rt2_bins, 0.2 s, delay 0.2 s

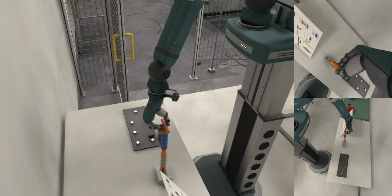R 511 233 1087, -52 -1 -85, 85 9 -52, 10, tips 16 28 125, 21 53 125, 4 53 124. Camera 707 887 1740, -16 -78 -60, -98 22 -2

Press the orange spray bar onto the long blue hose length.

0 128 128 124 128 128 128 255 128 128 128 128 127 127 128 128 128
